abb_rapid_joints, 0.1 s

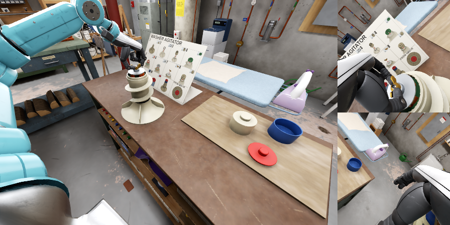R joints 153 65 -76 97 100 -115 35, 397 -368 421, 0 0 -100, 100 0 0, 96, tips 15 -12 123, 21 106 124, 4 106 125. L joints 143 78 -111 96 96 -71 7, 532 433 213, 1 0 -100, -98 21 -1, 5, tips 21 -33 106, 18 -59 108, 7 -45 63. Torso joints 208. Base. Head 33 42. Camera 181 45 428, 62 41 -67, 55 -84 0
T_ROB_R: MoveAbsJ [152.7,65.4,-75.8,97.5,99.6,-114.9,34.9], vmax, fine, tool0;
T_ROB_R: g_MoveTo 96.0;
T_ROB_R: Set_thumb [15.0,-12.0,123.1];
T_ROB_R: Set_index [21.2,105.6,124.3];
T_ROB_R: Set_middle [4.0,106.3,125.3];
T_ROB_L: MoveAbsJ [143.4,77.6,-111.1,96.5,96.2,-70.6,6.5], vmax, fine, tool0;
T_ROB_L: g_MoveTo 4.6;
T_ROB_L: Set_thumb [20.5,-32.5,106.4];
T_ROB_L: Set_index [18.1,-59.2,108.4];
T_ROB_L: Set_middle [6.6,-45.0,62.9];
Set_torso [208.0];
Set_base [0.0,0.0,0.0];
Set_head [33.0,42.0];

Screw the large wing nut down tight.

T_ROB_R: MoveAbsJ [152.7,65.3,-75.9,97.5,99.6,-114.9,34.9], vmax, fine, tool0;
T_ROB_L: MoveAbsJ [143.9,77.5,-111.2,100.0,88.9,-72.3,20.2], vmax, fine, tool0;
T_ROB_L: g_MoveTo 0.0;
T_ROB_L: Set_thumb [18.5,-53.0,94.4];
T_ROB_L: Set_index [23.1,-37.7,92.9];
T_ROB_L: Set_middle [6.6,-44.6,63.2];
Set_head [32.9,41.9];
